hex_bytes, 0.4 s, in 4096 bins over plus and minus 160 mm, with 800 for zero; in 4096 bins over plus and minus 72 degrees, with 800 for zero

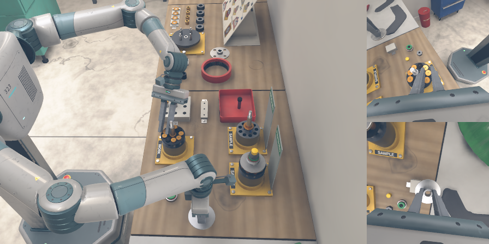R -6 994 466, 0 100 0, -5 0 -100, 29. L -135 967 801, -22 81 -54, -92 1 39, 19. Base. Camera 1094, -5 76 65, 100 6 0

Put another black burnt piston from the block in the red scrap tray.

804803804800800800FF180580A7F47FB7FB800BBF800800800
